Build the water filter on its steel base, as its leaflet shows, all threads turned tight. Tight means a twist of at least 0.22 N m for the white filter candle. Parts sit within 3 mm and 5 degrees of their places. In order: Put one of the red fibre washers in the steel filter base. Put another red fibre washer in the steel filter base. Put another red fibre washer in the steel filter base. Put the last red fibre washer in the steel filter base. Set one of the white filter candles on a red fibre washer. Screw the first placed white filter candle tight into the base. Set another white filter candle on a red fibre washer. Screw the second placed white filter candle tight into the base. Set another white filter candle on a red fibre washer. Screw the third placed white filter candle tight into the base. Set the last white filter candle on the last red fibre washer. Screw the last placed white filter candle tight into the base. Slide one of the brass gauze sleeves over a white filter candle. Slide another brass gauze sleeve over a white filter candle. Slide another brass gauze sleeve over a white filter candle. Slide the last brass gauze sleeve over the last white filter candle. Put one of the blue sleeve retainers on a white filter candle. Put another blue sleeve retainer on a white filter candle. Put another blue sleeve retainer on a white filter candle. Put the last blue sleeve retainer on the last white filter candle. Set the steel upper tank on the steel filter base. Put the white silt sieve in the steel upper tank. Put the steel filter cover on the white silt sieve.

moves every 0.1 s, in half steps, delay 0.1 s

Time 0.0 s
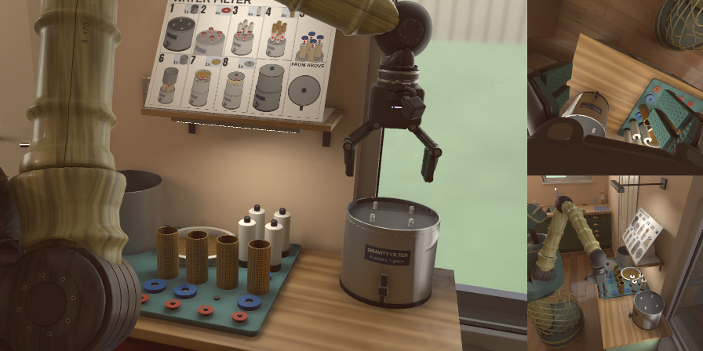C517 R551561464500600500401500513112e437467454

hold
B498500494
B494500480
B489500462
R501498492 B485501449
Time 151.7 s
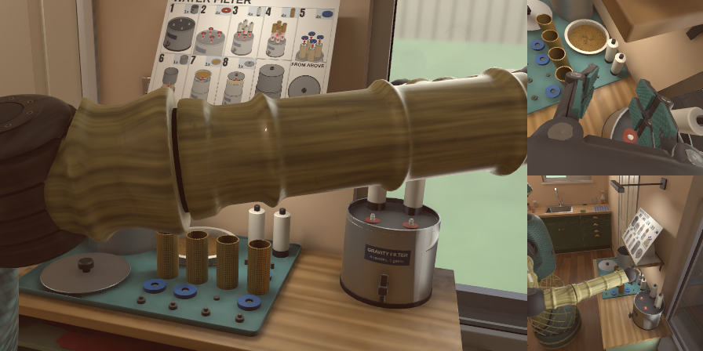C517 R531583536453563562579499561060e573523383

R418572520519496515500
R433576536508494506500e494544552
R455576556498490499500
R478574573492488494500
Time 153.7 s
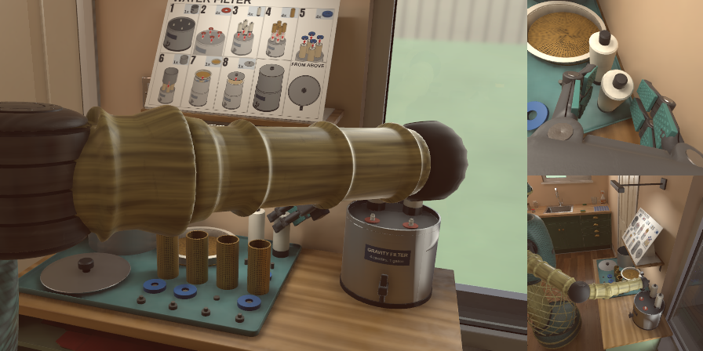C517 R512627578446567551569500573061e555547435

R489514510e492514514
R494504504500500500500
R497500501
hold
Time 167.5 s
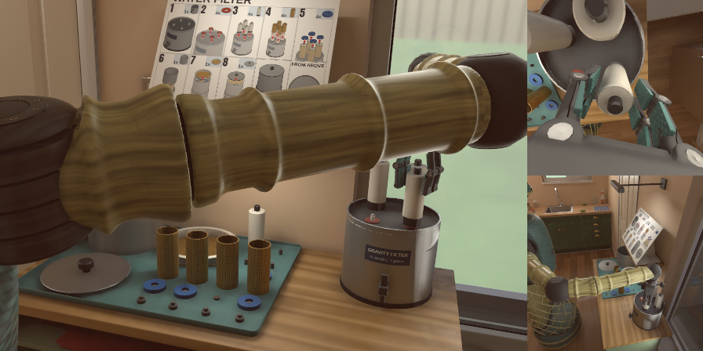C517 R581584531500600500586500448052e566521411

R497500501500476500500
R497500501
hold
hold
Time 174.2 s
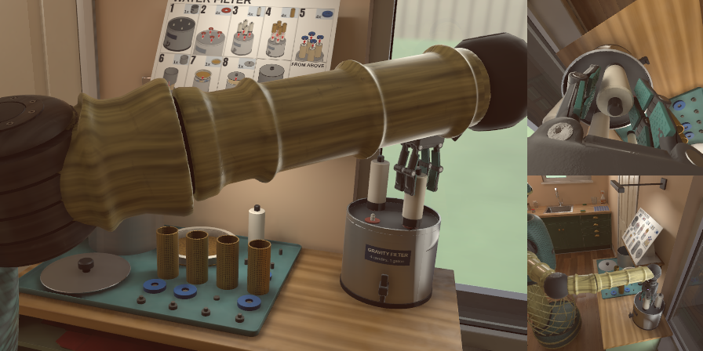C517 R582584531500600500431500427053e565516412

R498498499500400500500e502508501
R497498501500402500500
R498500499500402500500e502510501
R497498501500402500500
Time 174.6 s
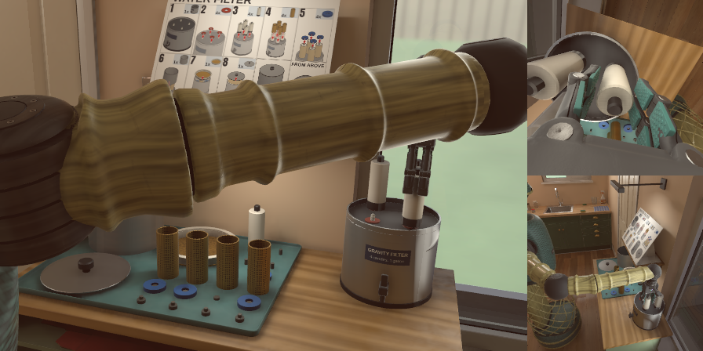C517 R582584531500600500501500400053e565518412

R498498499500402500500
R497498501502402501500e502508496
R497498501502402501500
R498500499500402500500e501506498
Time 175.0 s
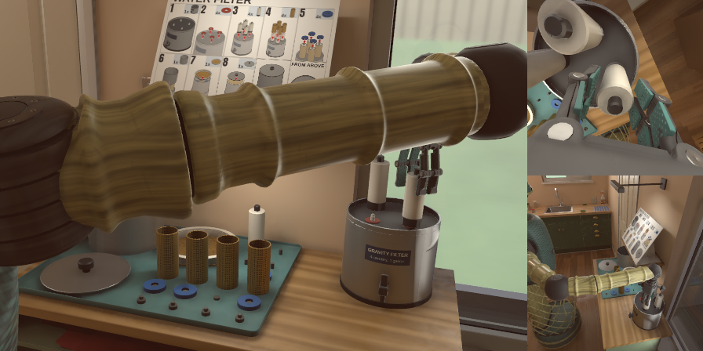C517 R582584531500600500569500427053e566519411

R498500499500412500500
R498500499500436500500
R498496499501462498486e502504496
hold
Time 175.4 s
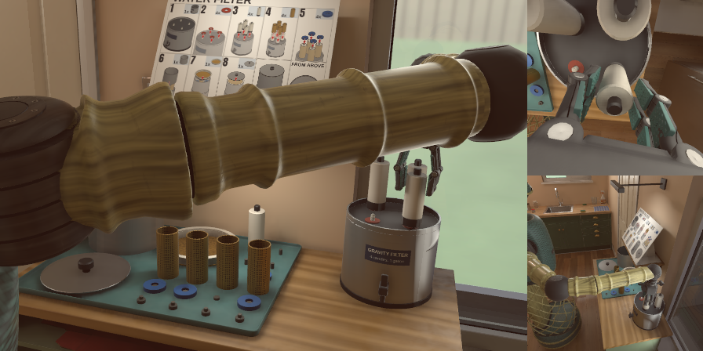C517 R581584531501600500592500462043e566519411

R498500499500496500500
hold
hold
hold
R499500502500528500500
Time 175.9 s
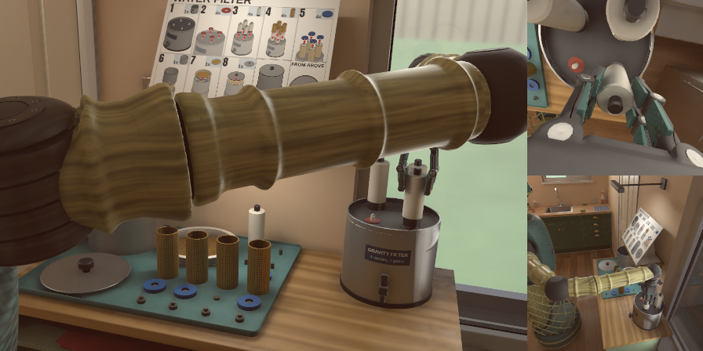C517 R581584531500600500593500463041e566520411

R499500502500558500500
R500500500500580500500e500500500
R500500500500594500500
R500500500500600500500e500498500
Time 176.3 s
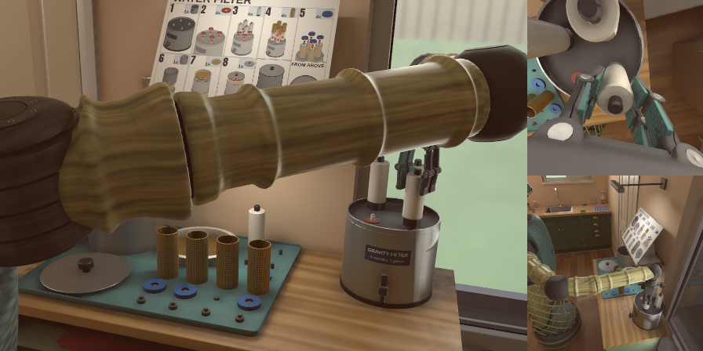C517 R581584531500600500550500413041e566519411

R500500500500600500500
R500500500500600500500e499494502
R500500500500600500500
R500500500500600500500e500498500
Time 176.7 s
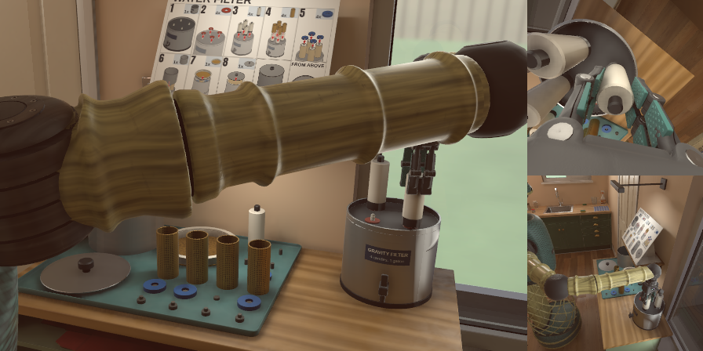C517 R581584531500600500485500401041e566517411

R500500500498600499500
R498500499498600499500
R498500499500602500500e500496500
R498500499500602500500
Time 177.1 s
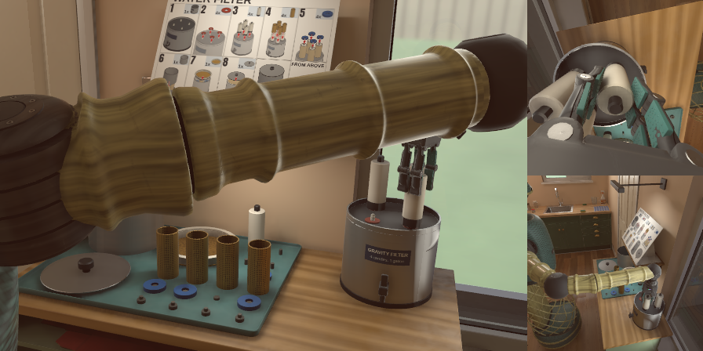C517 R581584531500600501415500448041e565516411

R499500497498600499500e498494504
R498500499498600499500
R498500499500600500500e499494497
R498500499500600500500
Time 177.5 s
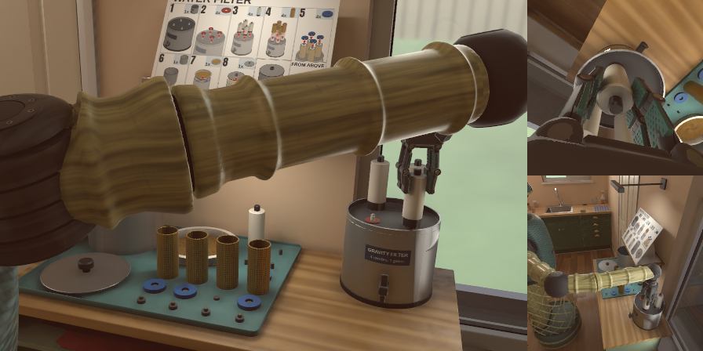C517 R582584531500600501401500512041e565515412

R498500499500600500500e499496502
R498500499500602500500
R498500499499602502500
R498500499499600502500e498492505
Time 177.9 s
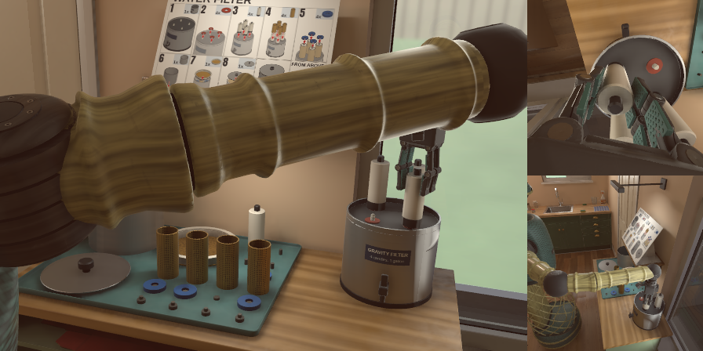C517 R582584531500600501437500578041e564512412

R496500498500600500500
R496500498500600500500e499494502
R496500500500600500500
R496500500500600500500e498494504
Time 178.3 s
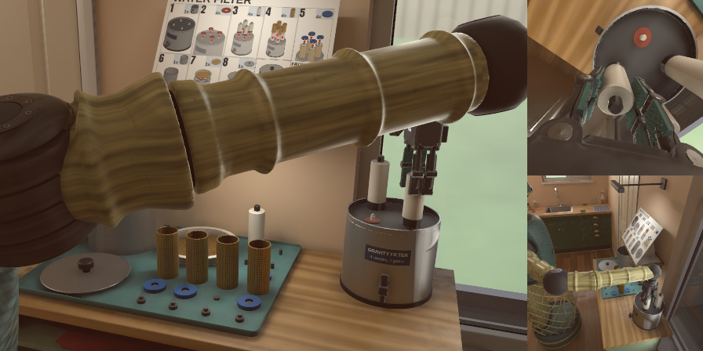C517 R582584531501600501518499598041e564510412

R497500501499600502500
R497500501499600502500e497492503
R497500501498600499500
R497500501498600499500
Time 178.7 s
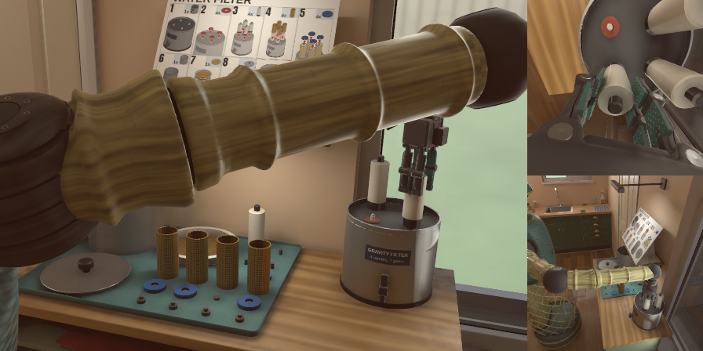C517 R582584531501600500581499558041e563508413

R497500501500584500500e490472507
R497498501500558500500
R497498501500532500500
hold
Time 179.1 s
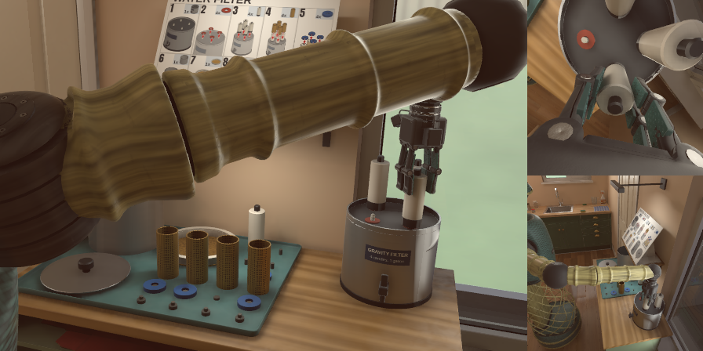C517 R582584531501600500597500524041e562504414

hold
R497498501500500500500
hold
R497498501500500500511
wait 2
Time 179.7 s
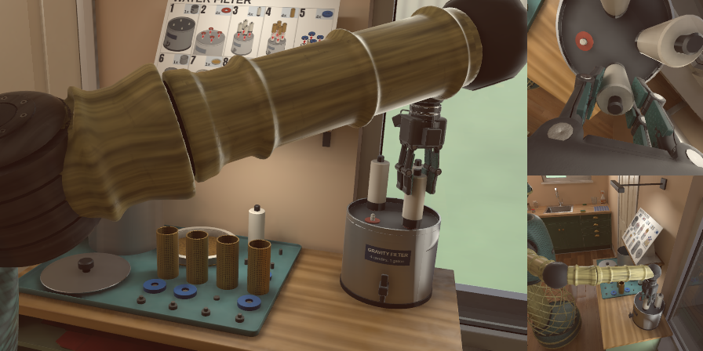C517 R582584531500600500597500523052e562504414

hold
R498500499500490500500
R498500499500460500500
R497498501500430500500e503512497
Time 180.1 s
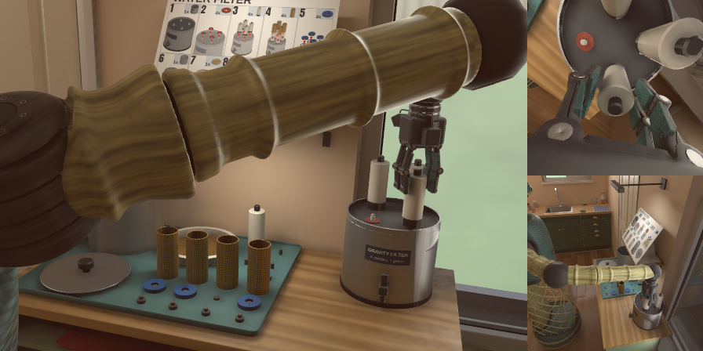C517 R581585531500600500593500536053e562504414

R497498501500410500500
R500500500500400500500e504512495
R500498500500398500500
R498498499500398500500e505514494
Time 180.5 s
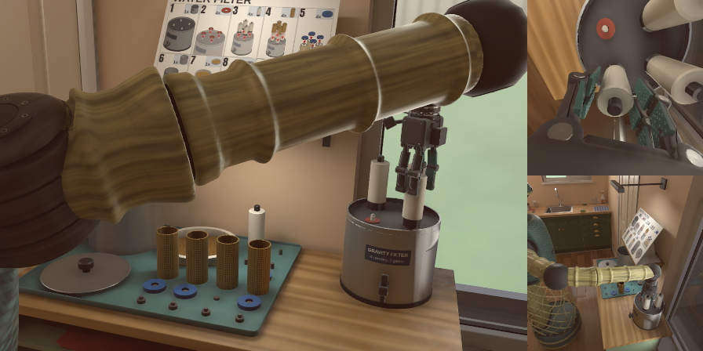C517 R581584531500600500553500585053e563506414

R498500499500398500500
R500500500500398500500e504514495
R498498499500398500500
R498498499500398500500e503512497
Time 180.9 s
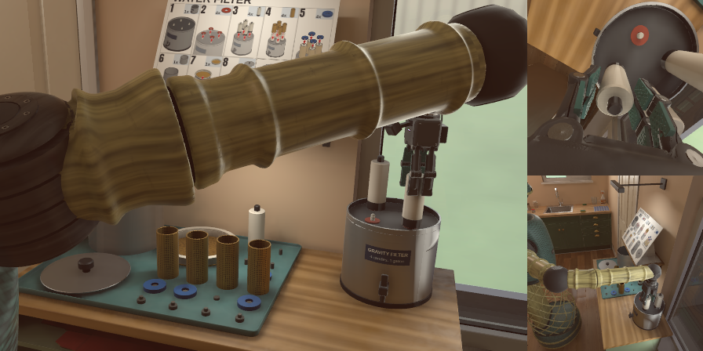C517 R582584531500600500478500598053e564509413

R497498501500398500500
R497498501500398500500e502510495
R497498501500398500500
R498500499500398500500e503512497
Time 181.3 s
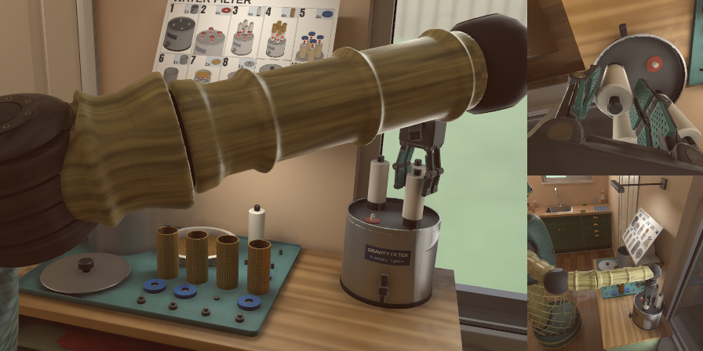C517 R581584531500600500411500545053e564511413

R498500499500398500500
R500500500500398500500e502510496
R500496500502398501500
R498498499500398500500e502510495
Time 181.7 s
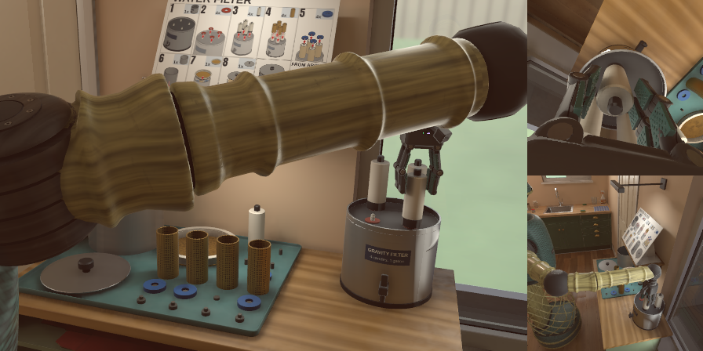C517 R582584531500600500402500478053e565514412

R498498499500398500500
R498500499500398500500
R497500501501398498500e502510495
R497498501501398498500
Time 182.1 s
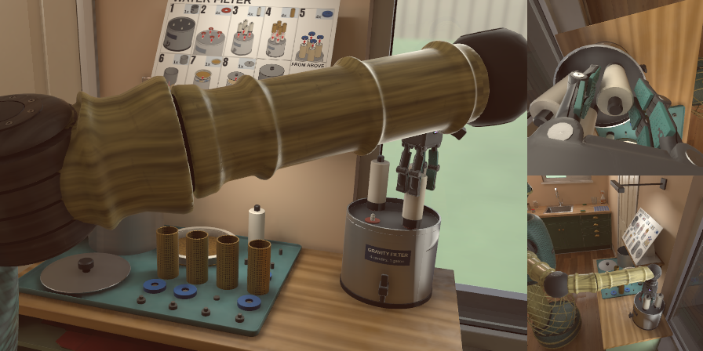C517 R581584531500600500455500411053e565515412

R498498499500398500500
R498498499500398500500e503510499
R498498499500398500500
R498500499500398500500
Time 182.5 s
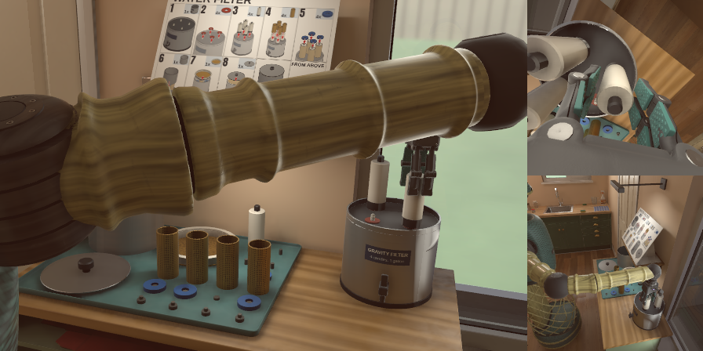C517 R582584531500600500531500405053e565517412

R497498501500398500500e501508498
R497498501500400500500
R500500500500422500500
R497498501500450500486
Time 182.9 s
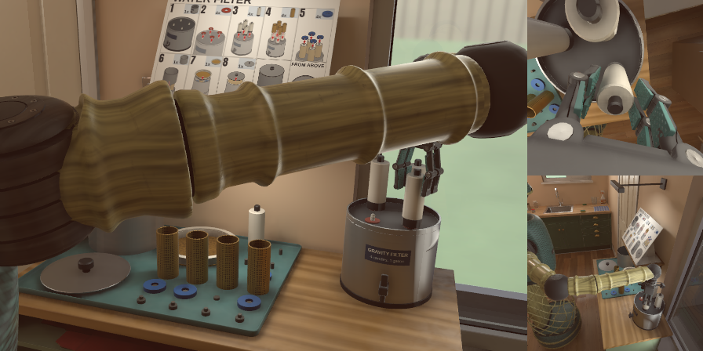C517 R582584531500600500583500444053e566518412

R498498499500476500500e502508496
R498498499500492500500
hold
hold
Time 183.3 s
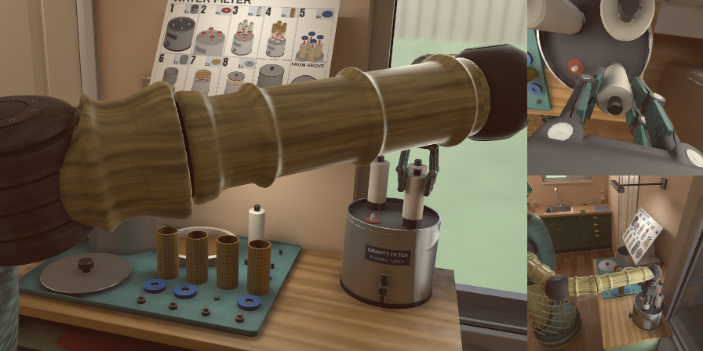C517 R581584531500600500591500458041e566519412

hold
R498498499500526500500
R498498499500554500500
R498500499500578500500e499494502
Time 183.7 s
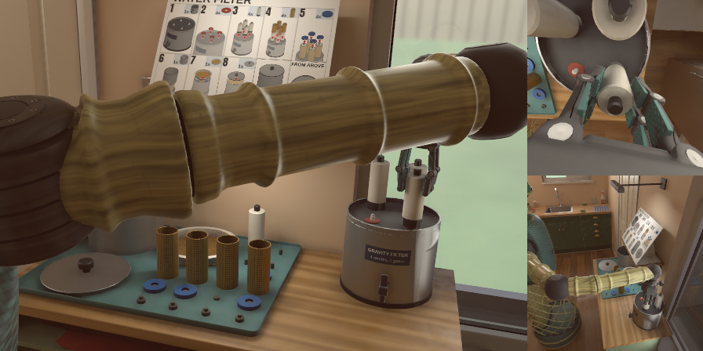C517 R581584531500600500581500441041e566518412

R498500499500594500500
R498500499500598500500e500498500
R498500499500600500500
R498498499500600500500e500496500
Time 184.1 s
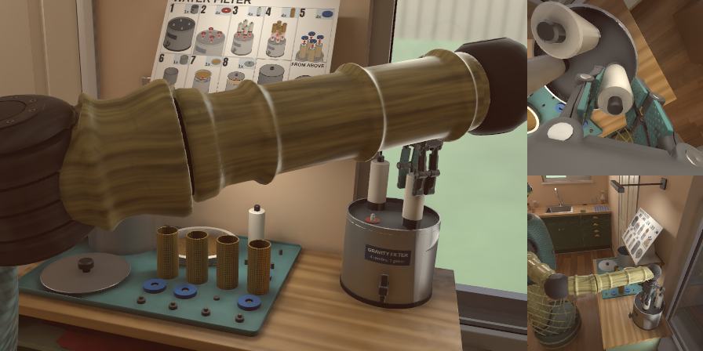C517 R581584531500600500520500402041e565516412

R498498499500600500500
R498498499500600500500e499494502
R498498499500602500500
R498498499500600500500e499494502
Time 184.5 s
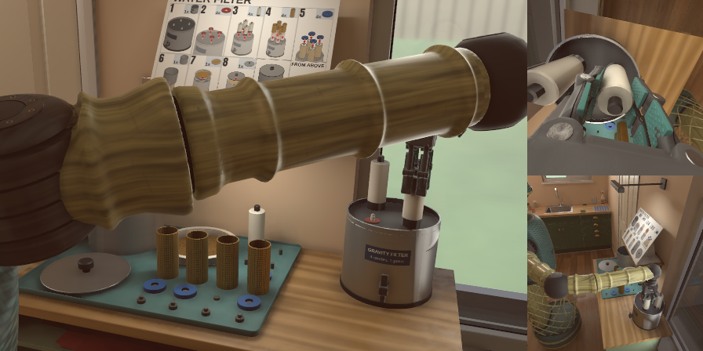C517 R581585531500600501446501416041e565515412

R498498499498600499500
R498498499498600499500e497494501
R498498499500600500500
R498498499500600500500
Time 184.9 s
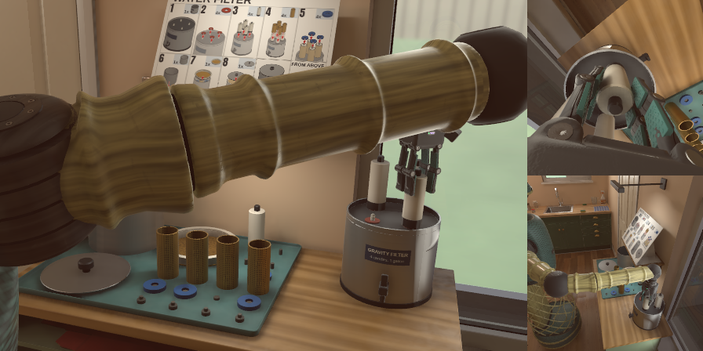C517 R582585531501600500403501477041e565513412

R498498499500600500500e498494504
R498498499500600500500
R498498499500602500500e498492504
R498498499500602500500
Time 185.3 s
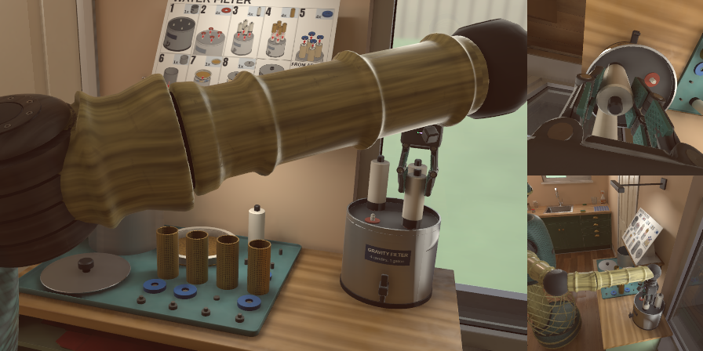C517 R582585531501600500414500551041e564512412

R497498501499600502500e497492503
R497498501499600502500
R497498501500600500500e497492501
R497498501500600500500
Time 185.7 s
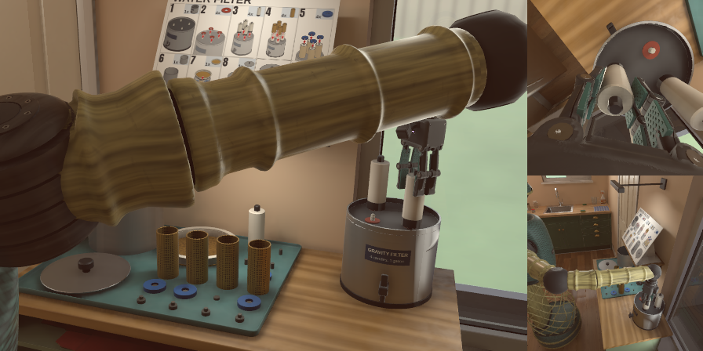C517 R582585531500600500483500599041e564509413

R498498499500600500500e498490505
R498498499500594500500
R497498501500586500500e497492501
R497498501498574499500
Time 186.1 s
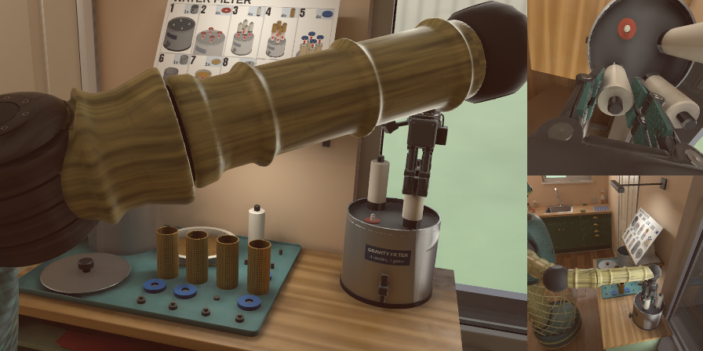C517 R582585531500600500550500587041e563507413

R497498501500560500500
R497498501500534500500
R497498501500512500500
hold
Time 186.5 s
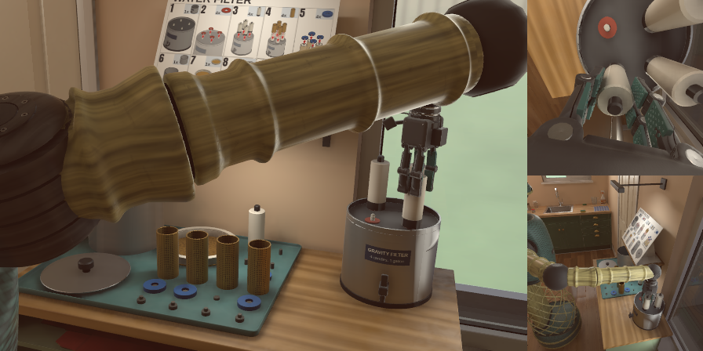C517 R582585531501600500567500575041e562506414

hold
R497498501500502500512
hold
hold
hold
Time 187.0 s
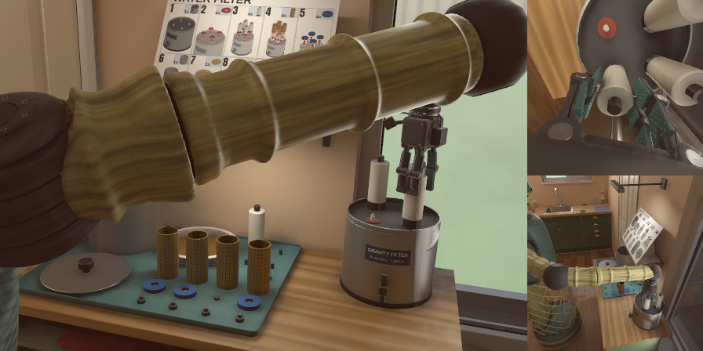C517 R581585531500600500567500574053e562506414

R498496499
R498482499e502500496
R496464498e501492494
R489444500505500504500e501482487
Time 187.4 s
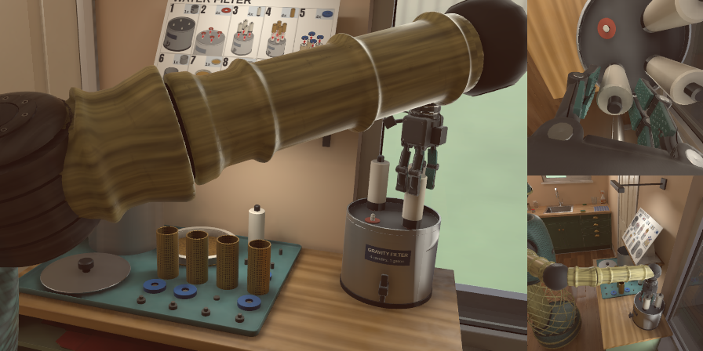C517 R581581531500600500567500574054e562505413

R477430503509502509500e504480477
R455436506513504515500e508490473
R435456508518506519500e513500466
R428490509521508522500e517512457
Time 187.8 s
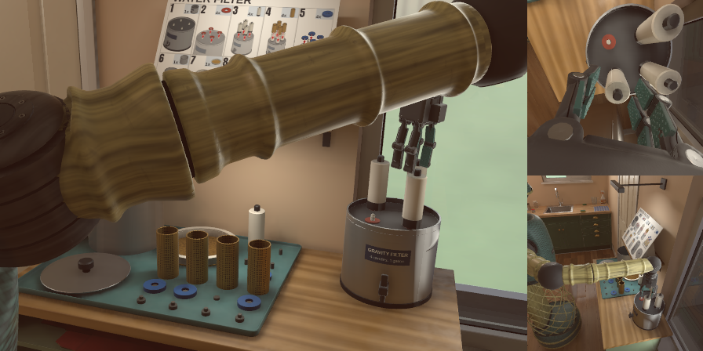C517 R574569532492599508569499572054e564502407

R430516508524510524500e522528455
R436532506526510525500e524538452
R441538504526510525500e523542449
R446540504526512525500e522548451
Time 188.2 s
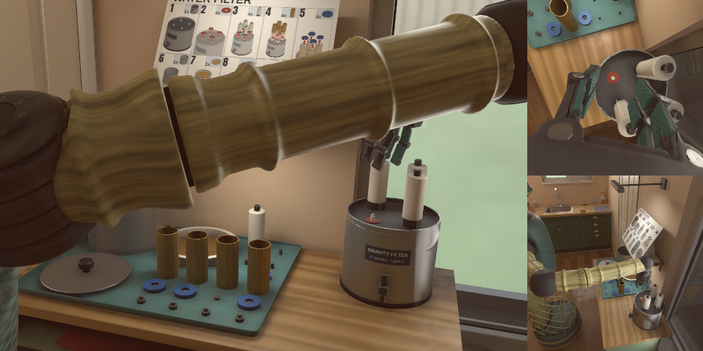C517 R558574534475592529575499566054e569509397

R447542505528512526500
R447544505529512524500
R447548505530510522503
R443554505530510522500
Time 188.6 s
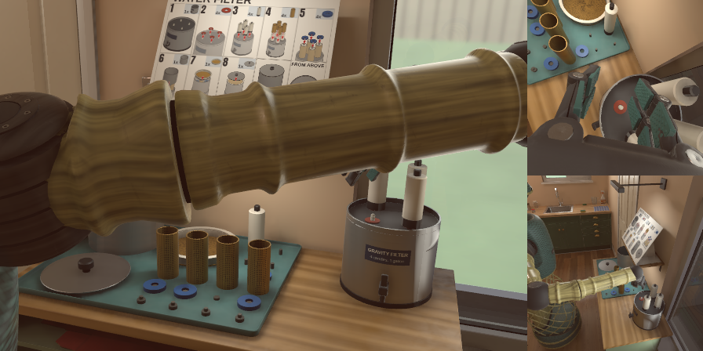C517 R548582535465581547580500560053e572519387

R438560507530510520505
R431566513529510518500e507554485
R424572518526508516500e504560502
R421570530517504512500
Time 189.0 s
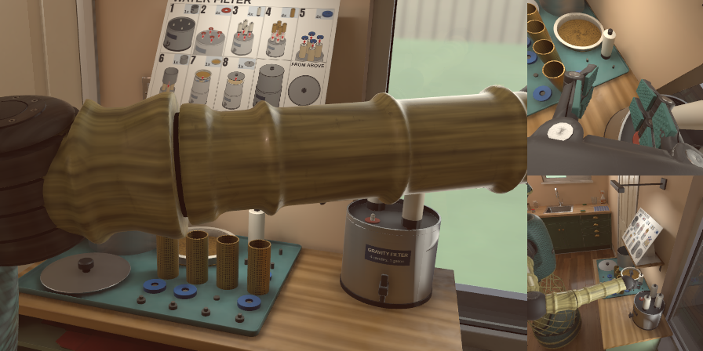C517 R532597538458562566584499554059e574530385

R422566542510500507503
R423556558504496502500
R428548571498494499500e478518598
R438536584494492495500e468512609
